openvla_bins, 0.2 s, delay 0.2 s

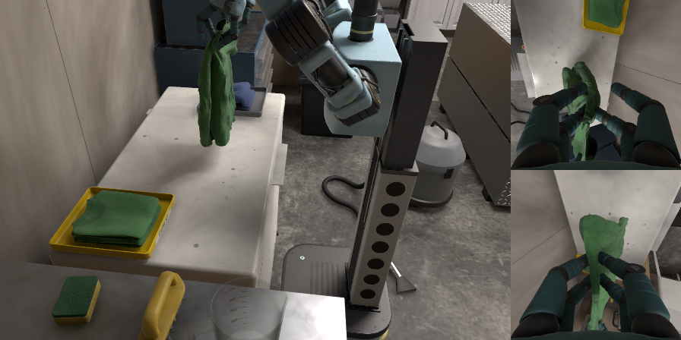R -77 -435 1254, -42 87 27, 91 41 7, 0, tips 19 -7 132, 19 8 132, -19 9 133, -19 -6 133. L -107 -335 1047, -42 70 57, -90 -37 -22, 31, tips 19 28 131, 19 -19 131, -19 -13 132, -19 1 125. Base. Camera 764, 1 -81 -59

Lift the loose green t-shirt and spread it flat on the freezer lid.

119 129 130 128 130 132 0 128 128 128 128 128 128 128 128 128 128 128 128 117 128 131 130 130 132 72 128 128 128 128 128 128 128 128 128 128 128 128 128 128 128
